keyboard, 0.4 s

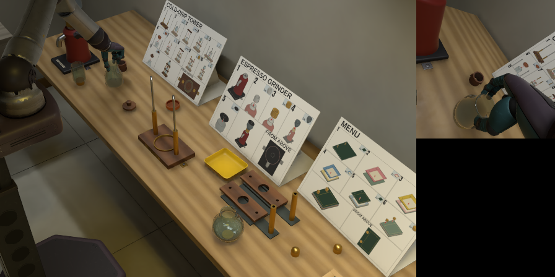R -407 1282 1959, 0 100 0, 39 0 92, 44, tips 15 16 124, 24 75 125, 6 75 125, -10 40 63, -21 39 57. Base. Camera 1377, 0 65 76, 100 0 0

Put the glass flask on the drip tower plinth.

> d1 r24 s2 x15 thumb 1 1 -1 index 0 -2 0 middle 0 -1 0 ring 0 0 -3 little -1 0 -3
